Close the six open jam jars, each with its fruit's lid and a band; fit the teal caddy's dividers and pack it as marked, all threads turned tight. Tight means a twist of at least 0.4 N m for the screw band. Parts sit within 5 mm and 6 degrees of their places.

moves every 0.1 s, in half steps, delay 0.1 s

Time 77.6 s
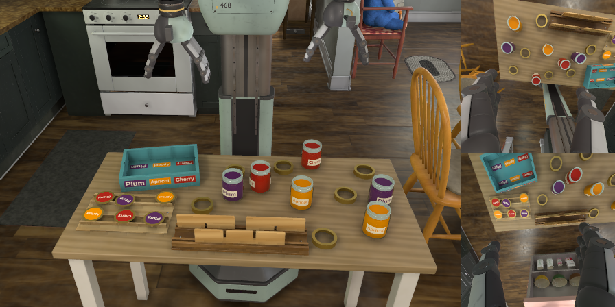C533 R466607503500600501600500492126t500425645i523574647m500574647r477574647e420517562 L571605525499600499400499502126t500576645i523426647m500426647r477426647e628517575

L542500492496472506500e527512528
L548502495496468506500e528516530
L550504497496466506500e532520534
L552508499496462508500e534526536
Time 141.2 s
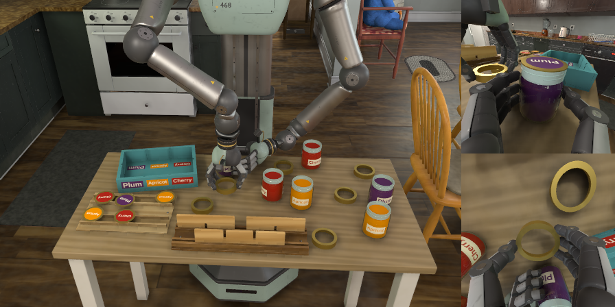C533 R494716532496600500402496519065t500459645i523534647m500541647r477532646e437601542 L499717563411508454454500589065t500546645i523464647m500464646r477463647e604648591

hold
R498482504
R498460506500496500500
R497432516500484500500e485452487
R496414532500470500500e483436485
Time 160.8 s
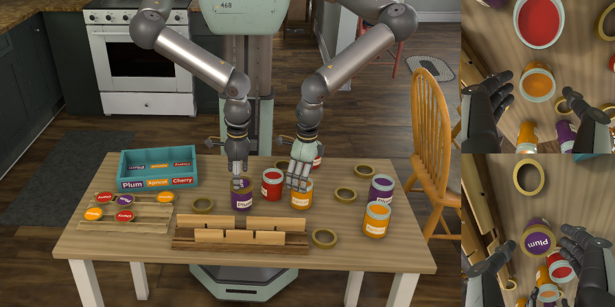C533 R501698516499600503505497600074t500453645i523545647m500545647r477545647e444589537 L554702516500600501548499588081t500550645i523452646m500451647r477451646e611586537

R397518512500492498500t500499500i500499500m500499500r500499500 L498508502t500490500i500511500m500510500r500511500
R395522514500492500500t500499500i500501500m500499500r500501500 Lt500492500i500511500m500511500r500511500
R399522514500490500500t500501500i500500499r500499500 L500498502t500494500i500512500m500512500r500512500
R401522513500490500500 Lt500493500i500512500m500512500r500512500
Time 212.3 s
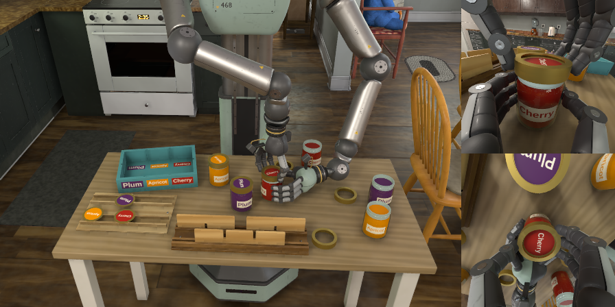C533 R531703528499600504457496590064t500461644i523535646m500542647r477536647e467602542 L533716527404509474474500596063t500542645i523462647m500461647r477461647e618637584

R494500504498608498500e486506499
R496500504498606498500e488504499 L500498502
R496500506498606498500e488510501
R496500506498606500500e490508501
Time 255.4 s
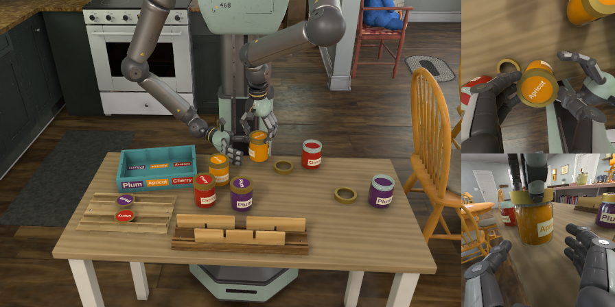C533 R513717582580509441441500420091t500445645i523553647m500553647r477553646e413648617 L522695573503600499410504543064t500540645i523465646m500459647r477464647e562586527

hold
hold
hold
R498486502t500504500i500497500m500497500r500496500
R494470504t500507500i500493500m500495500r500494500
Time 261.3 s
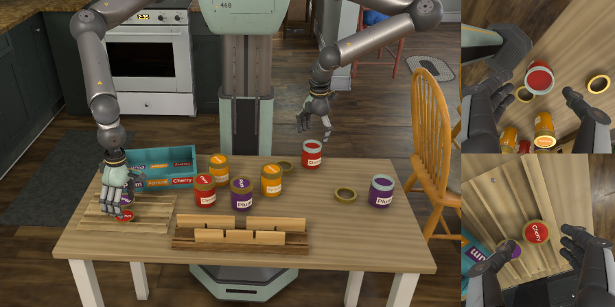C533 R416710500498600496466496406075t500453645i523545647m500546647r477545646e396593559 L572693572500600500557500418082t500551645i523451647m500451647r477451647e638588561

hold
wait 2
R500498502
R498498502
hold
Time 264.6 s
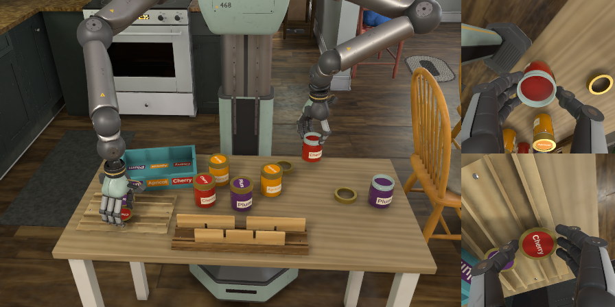C533 R415717498498600496466496406062t500459645i523537647m500539647r477538646e401597557 L572696570500600500557500418057t500536644i523469646m500461647r477469646e638589561

hold
hold
hold
hold
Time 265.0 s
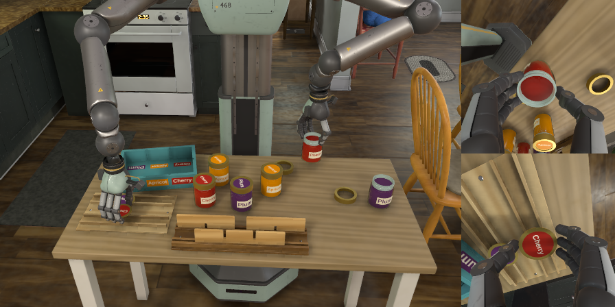C533 R415714498498600496466496406062t500459645i523537647m500539647r477538647e400596558 L572696570500600500557500418057t500536644i523469646m500461647r477469646e638589561

R500498504
L498496502
hold
L498496502
hold
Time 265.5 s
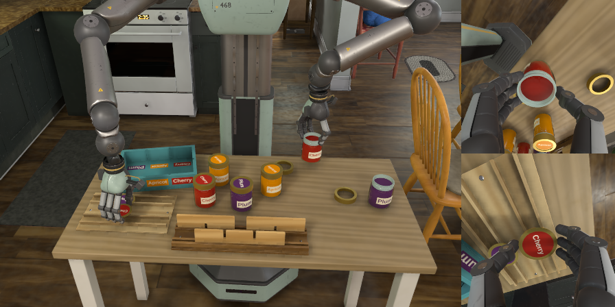C533 R415714498498600496466496406062t500459645i523537647m500539647r477538647e400596558 L571697570500600500557500418057t500536644i523469646m500461647r477469646e637590560

hold
R500498502 L490494503500492500500
L476492503500484500500
L454488503500472500500
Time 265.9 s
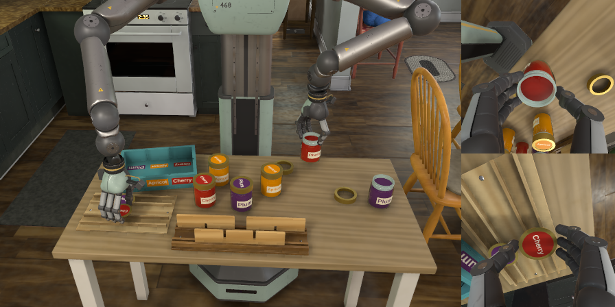C533 R415714498498600496466496406062t500459645i523537647m500539647r477538647e400596558 L570696570500600500560500420057t500536644i523469646m500461647r477469646e636590559

L434486502500460500500
L420484504500450498500
L410484505500444498500
L406482505500442500500e374512427
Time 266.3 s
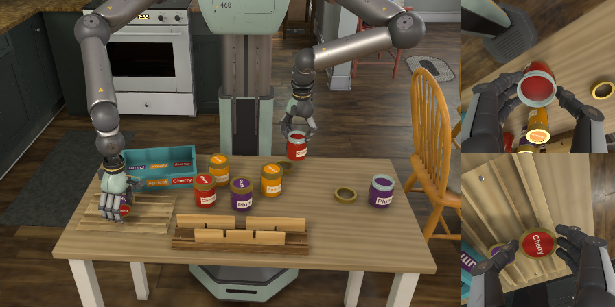C533 R415714498498600497466496406062t500459645i523537647m500539647r477538647e400596558 L555694571500600500582500442057t500536644i523469646m500461647r477469646e621595546

L408484505498442500500e366492430
L412486505498442500500e363476440
L414492505500442500500e372478459
L422514504500448500500e401504482
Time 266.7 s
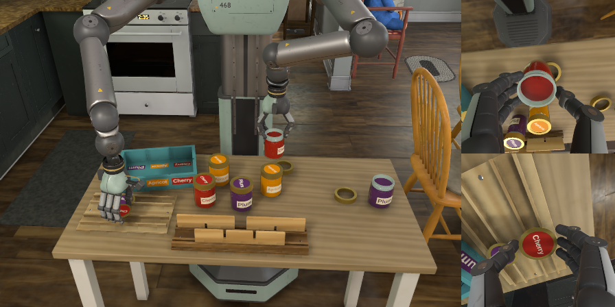C533 R414715498499600496466496406062t500459645i523537647m500539647r477538647e400596558 L534692571500600500598500482057t500536644i523469646m500461647r477469646e592595532

L434536504500458500500e434530500
L462546506500476502500e467536508
L488542503500490502500
L502530502
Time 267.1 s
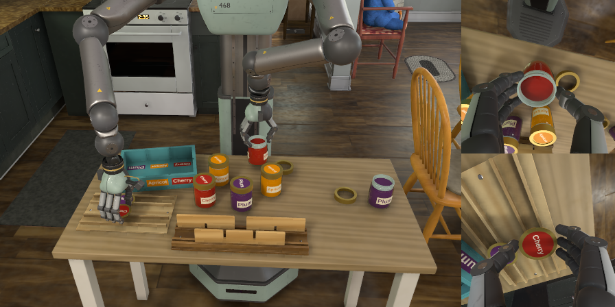C533 R414715498499600496466496406062t500459645i523537647m500539647r477538647e400596558 L522700572500600500600500508057t500536644i523469646m500461647r477469646e575600530

L504520502t500473492i500514497m500520496r500514497
L502508502t500490498i500505499m500507499r500505499
L500500502t500501500i500499500m500499500r500499500
hold
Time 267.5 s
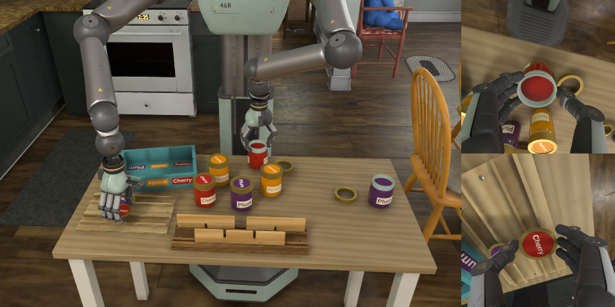C533 R414714498498600496466496406062t500459645i523537647m500539647r477538647e400596558 L522704572500600500600500508058t500537644i523469646m500461646r477469646e576603532

Li500499500m500499500r500499500
Lt500499500i500498500m500498500r500498500
Lt500501500i500496500m500496500r500496500
Lt500505500i500491500m500493500r500490500
Lt500509500i500488500m500491500r500488500
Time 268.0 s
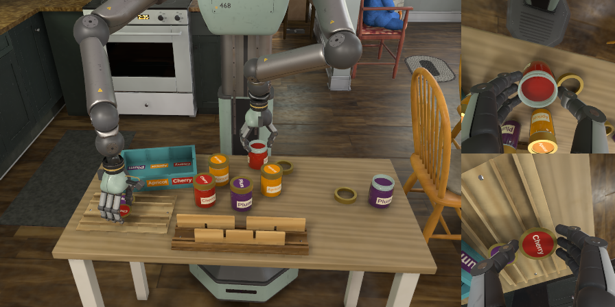C533 R414715498499600496466496406062t500459645i523537647m500539647r477538647e400596558 L522704572500600500600500508064t500540644i523465646m500458646r477465646e576603532

Lt500509500m500494500
Lt500505500m500498500r500495500
R502494502 L504494502t500501500m500501500
R504480502 L504482502m500502500
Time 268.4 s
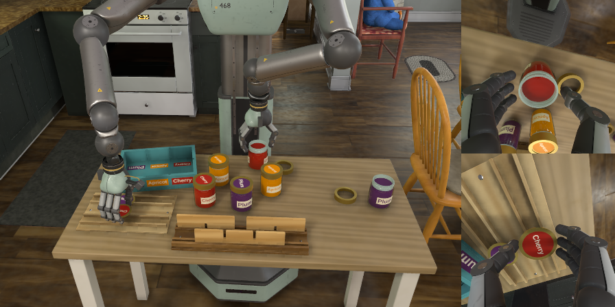C533 R414715498499600496466496406062t500459645i523537647m500539647r477538647e400596558 L522704572500600500600500508078t500548645i523455646m500451647r477455646e576603532

R508460506500498500500 L504470498m500503500
R517434515500494500500e478460505 L507464482
R533420526500490500500e474450507 L512464463
R556434541502482500500 L522472437
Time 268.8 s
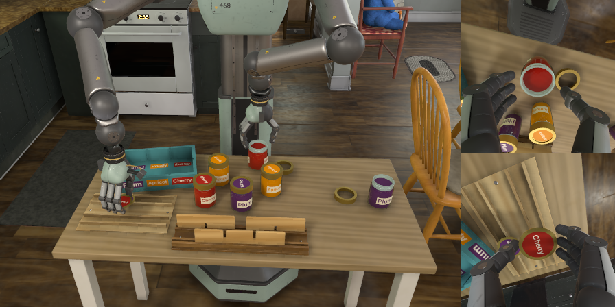C533 R417704500499600496469496405062t500459645i523537647m500539647r477538647e396591559 L523698569500600500600500508075t500547644i523455646m500454647r477455646e577599530

R577454552502474500500 L529482413
R587476557502470500500 L529490403e558458501
R591490559500470500500 L530492401e550460503
R587498561500470500500 L527492405e542466504
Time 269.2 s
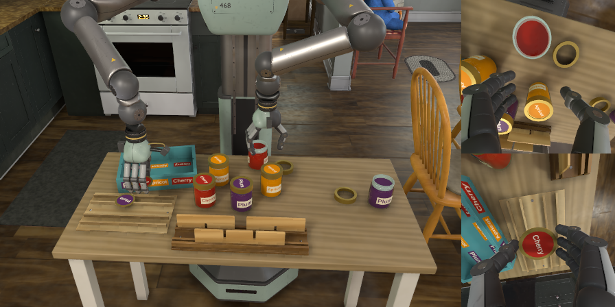C533 R434696511500600497488497401062t500459645i523537647m500539647r477538647e392585561 L528694550500600500600500508075t500547645i523455646m500454647r477455646e589590529

R587498563502470500500 L527490405
R589498563502470500500 L527490405
R589498561500470500500 L527492415
R591498561500468500500e542508468 L520494437
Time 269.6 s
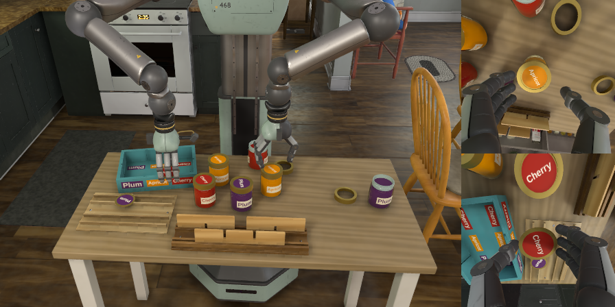C533 R453696524500600497511497401062t500459645i523537647m500539647r477538647e396586558 L534693529500600500600500508075t500547645i523455646m500454647r477455646e597584531

R589496561500470500500e550508465 L512496463
R589496561502470500500e554512465 L505498484
R589498563502470500500e562518465 L502498498
R587498561500470500500e568516466
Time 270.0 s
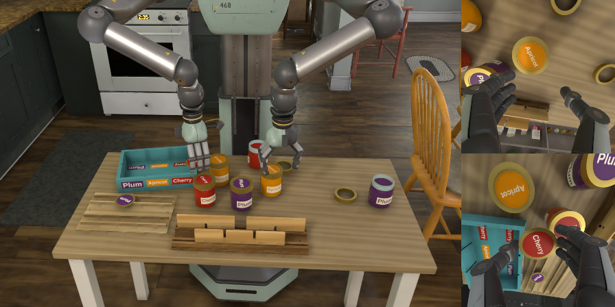C533 R472695536501600498534498406062t500459645i523537647m500539647r477538647e406589551 L536692521500600500600500508075t500547645i523455646m500454647r477455646e599582531

R589498561500470500500e574516466
R587498561500470500500e580520470
R589498563500470500500e586520473
R587498561500470500500e591516477
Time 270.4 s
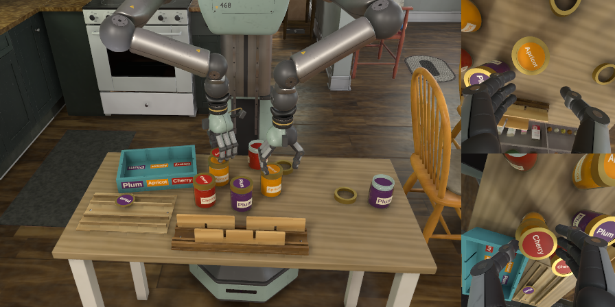C533 R492695550502600498555497416062t500459645i523537647m500539647r477538647e422593544 L537692521500600500600500508075t500547645i523455646m500454647r477455646e599582531

R587498561500470500500
R585498561500470498500e603498484
R579496556500472498500e603484486
R558496541498478500500
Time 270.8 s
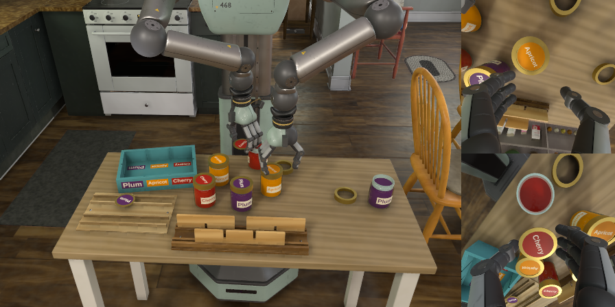C533 R511695562503600498572497431062t500459645i523537647m500539647r477538647e444595539 L537692521500600500600500508075t500547645i523455646m500454647r477455646e599582531

R537498526500488500500
R513500513500494500500
R500498504
L496498502
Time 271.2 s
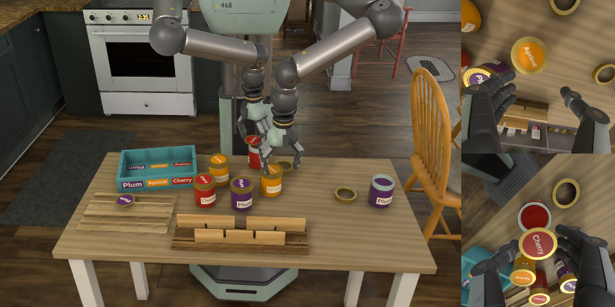C533 R518695567502600498578497437062t500459645i523537647m500539647r477538647e456594538 L537692521500600500600500508075t500547645i523455646m500454647r477455646e599582531

hold
hold
hold
R498500502
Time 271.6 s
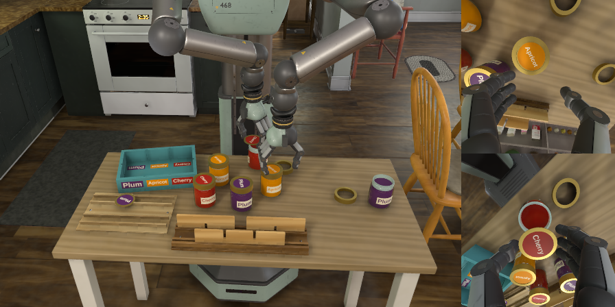C533 R518694567502600498578497437062t500459645i523537647m500539647r477538647e456594538 L537692521500600500600500508075t500547645i523455646m500454647r477455646e599582531

hold
hold
R500500504
R507508512
R515516525498500498500
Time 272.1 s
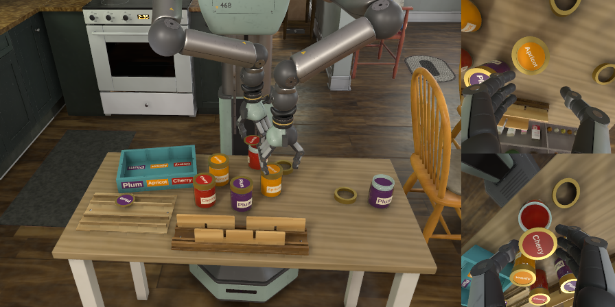C533 R518695567503600498578497437062t500459645i523537647m500539647r477538647e456594538 L537692521500600500600500508075t500547645i523455646m500454647r477455646e599582531

R520526535
R520532535498500500500
R513530525498500500500
R503522510
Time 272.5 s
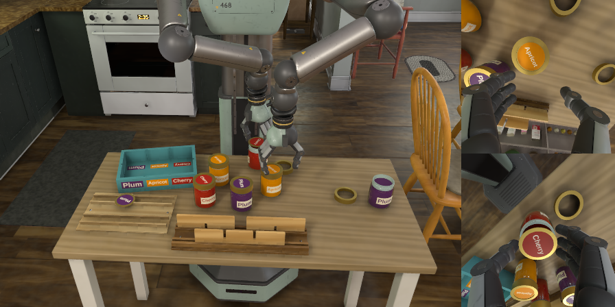C533 R522701573503600497578496437062t500459645i523537647m500539647r477538647e462600541 L537692521500600500600500508075t500547645i523455646m500454647r477455646e599582531

R500510502
Rt500499500m500501500
Ri500501500r500501500
Rt500498500i500502500m500502500r500502500
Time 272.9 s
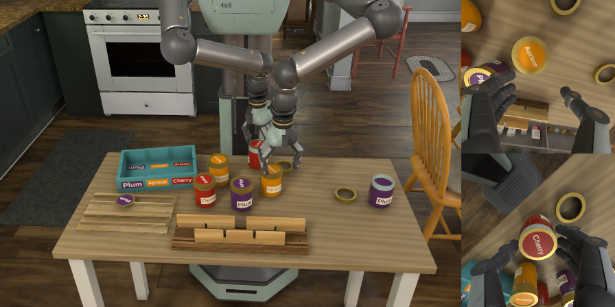C533 R523703574503600496578495437063t500459645i523537647m500540647r477538647e463602542 L537692521500600500600500508075t500547645i523455646m500454647r477455646e599582531

Rt500498500
Rt500496500i500505500m500504500r500505500
R498498502i500506500r500505500
hold
R498496502
R498486502
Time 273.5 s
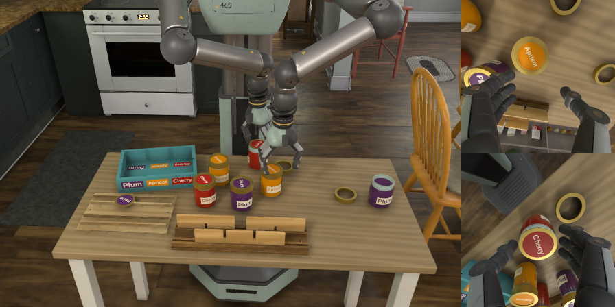C533 R523703574503600496578495437070t500455645i523543647m500543647r477543647e463602542 L537692521500600500600500508075t500547645i523455646m500454647r477455646e599582531

R496474502 L500498506500498500500t500501500i500498500m500499500r500498500
R480462491 L503498520500492500500t500505500i500495500m500496500r500495500
R461456480e457458482 L506498538500486500500
R442456469 L512500567498476500500
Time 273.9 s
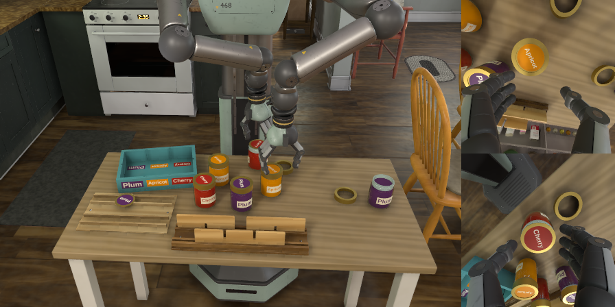C533 R521698573503600496578495437071t500455645i523544647m500544647r477544646e461599540 L537692523500600500599500511077t500548645i523453646m500453647r477453646e600583531

R428460462 L517500593498466502500e531514516
R422464458 L520500607500460502500m500499500e533518518
R420464458 L522502609500460502500e529524518
R422466458 L522514607500460502500e523536519
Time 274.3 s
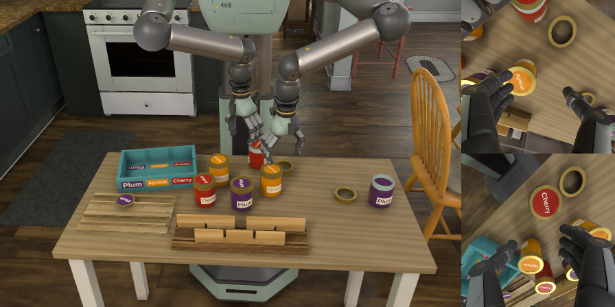C533 R507689564504600496578495437071t500455645i523544647m500544647r477544646e444589538 L541692541499600499594502534083t500552645i523450646m500451647r477450646e606586534

R430470460 L520530601500462502500e517546521
R450478471 L516556579500470502500e511558525
R469486484 L511574555500480502500e509560527
R486492493 L506566528500490500500
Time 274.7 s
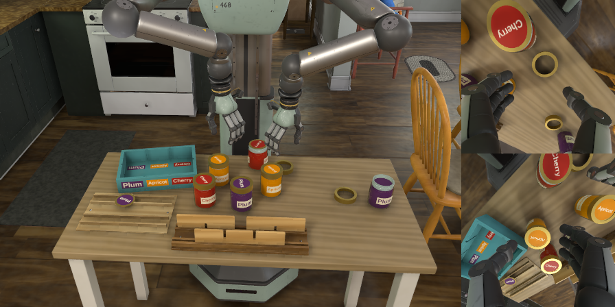C533 R492683556504600496578495437071t500455645i523544647m500544647r477544646e425581540 L545700561497600498581503558084t500552645i523450646m500450647r477450646e610596539

L503548512500496500500
L500524504
hold
hold
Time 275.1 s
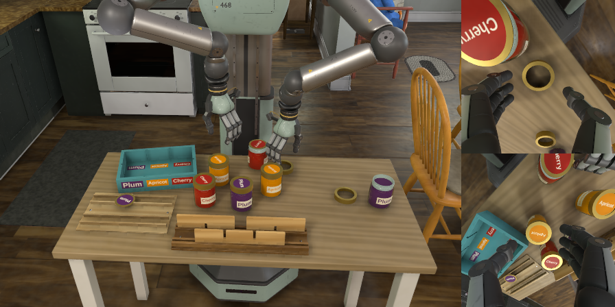C533 R490682555503600496578495437071t500455645i523544647m500544647r477544646e423580541 L547711565498600498578503562084t500552645i523450646m500450647r477450646e610603542

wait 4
L498498502
hold
hold
hold
L498510502
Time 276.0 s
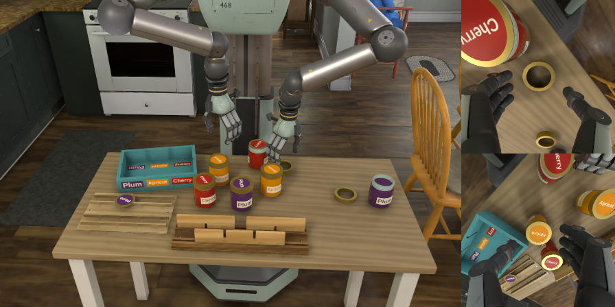C533 R490682555503600496578495437071t500455645i523544647m500544647r477544646e424580541 L546711565497600498579503562084t500552645i523450646m500450647r477450646e610603542

L498524504
L498542506
L498550506t500497500i500503500m500502500r500503500
L498540504t500494500i500506500m500505500r500506500
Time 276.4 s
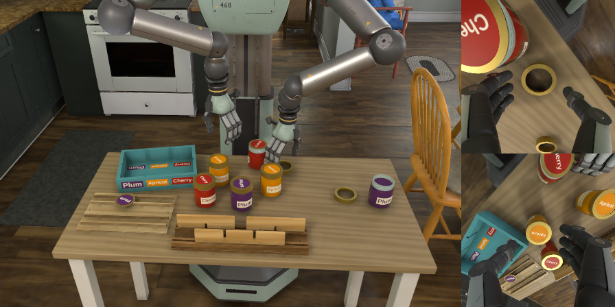C533 R490682555503600496578495437071t500455645i523544647m500544647r477544646e424580541 L546716565498600498579503562084t500552645i523450646m500450647r477450646e609607544

L500526502498500502500t500491500i500509500m500509500r500509500e494510504
L500512500t500489500i500511500m500511500r500511500
Li500512500m500512500r500512500
Lt500504500i500512500m500507500r500512500
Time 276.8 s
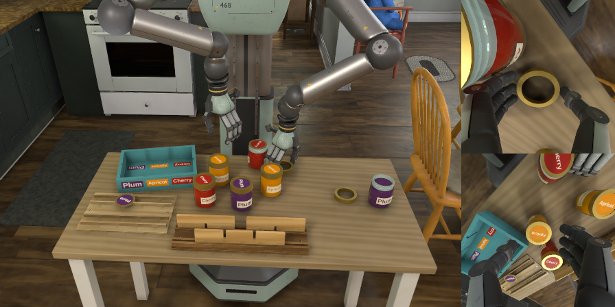C533 R490682555503600496578495437071t500455645i523544647m500544647r477544646e424580541 L546723566497600497579504562069t500545645i523458646m500458647r477458646e608610545

Lt500495500i500502500m500503500r500502500
L498492502t500478497i500505499m500509499r500505499
L498484502t500463491i500510498m500515498r500510498
L500474502t500461489i500515497m500520497r500515497
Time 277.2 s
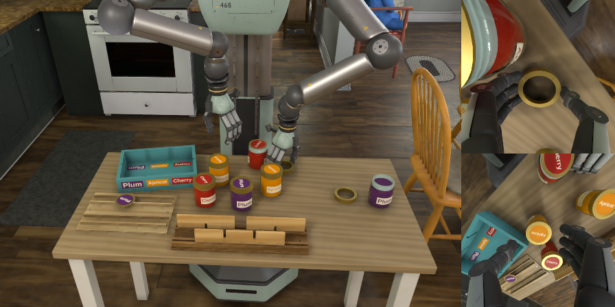C533 R490682555503600496578495437071t500455645i523544647m500544647r477544646e424580541 L546722566497600497579504562066t500543645i523465646m500460647r477465646e609609545

L500468502t500462488i500519496m500525495r500520496
L500470502i500520496m500526495
L500480502
L500490502
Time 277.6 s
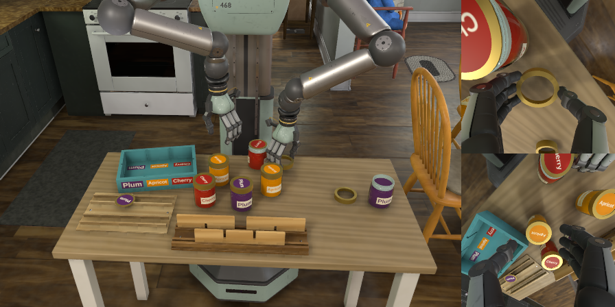C533 R490682555503600496578495437071t500455645i523544647m500544647r477544646e424580541 L546716566497600497579504562064t500540644i523465646m500459647r477465646e610607544

hold
hold
hold
L498486502
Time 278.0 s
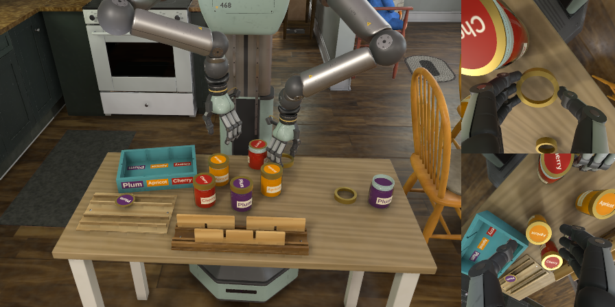C533 R490682555503600496578495437071t500455645i523544647m500544647r477544646e424580541 L546715566497600497579504562064t500540644i523465646m500459647r477465646e610606544

L498470502
L496446502
L492428504e485460475
L480416505500498498500
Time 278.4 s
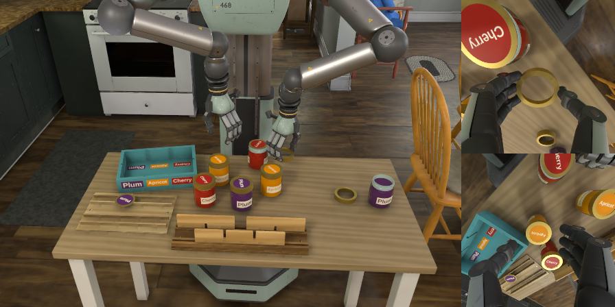C533 R490682555503600496578495437071t500455645i523544647m500544647r477544646e424580541 L545706566496600497579505562064t500540644i523465646m500459647r477465646e610603542

L467416508500496498500
L447430513500494498500e420472456
L431450516500494498500e389464448
L427482516500494498500e386480462
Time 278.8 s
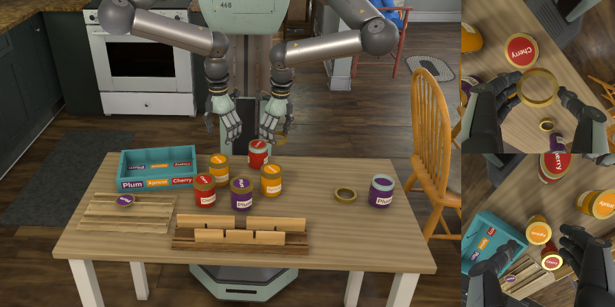C533 R491682555503600496578495437071t500455645i523544647m500544647r477544646e424580541 L536690568497600497576504564064t500540644i523465646m500459647r477465646e599595534

L437510515500494498500e413506483
L459524512500494500500
L486524507
L500516504
